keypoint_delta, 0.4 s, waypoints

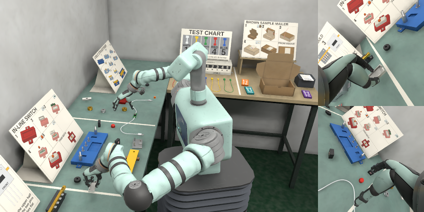R -175 836 1543, 0 100 0, -98 0 -18, 81, tips 13 -10 103, 18 89 104, 3 90 105. L -251 905 995, -1 100 0, 100 1 -3, 10, tips 13 -24 104, 13 -55 105, 5 -37 53. Base. Camera 970, 1 47 88, 100 -3 0

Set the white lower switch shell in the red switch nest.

R500500500500500499500500499 L489493497490500502510500499t501489497i501509498m500500500
